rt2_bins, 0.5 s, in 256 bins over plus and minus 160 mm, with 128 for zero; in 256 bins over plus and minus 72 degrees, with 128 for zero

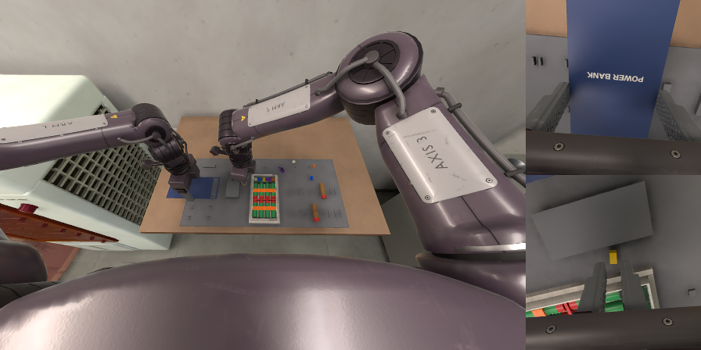R 463 71 48, 0 -1 -100, 98 -18 0, 14. L 423 251 68, 0 0 -100, 100 -2 0, 87. Base. Head 0 58. Camera 126 3 625, 53 0 -85, 0 -100 0

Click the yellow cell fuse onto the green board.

0 128 128 127 128 128 128 222 128 128 128 128 128 128 61 128 128 128 128 128
